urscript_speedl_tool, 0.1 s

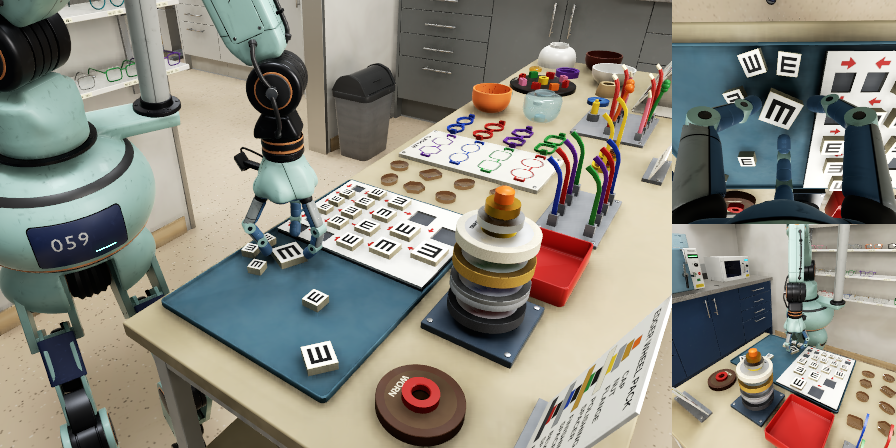R -80 451 680, 0 100 0, 92 0 39, 58, tips 0 -37 146, 32 19 146, -32 18 147. Base. Camera 485, -1 52 85, 100 2 0

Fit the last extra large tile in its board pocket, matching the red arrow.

speedl(in_tool([0.001, 0.000, 0.028, 0.00, 0.00, 0.00]), a=5)
rq_move(150)
set_thumb([0.000, 0.000, 0.000])
set_index([0.000, 0.000, 0.000])
set_middle([0.000, 0.000, 0.000])
set_base([0.000, 0.000, 0.00])
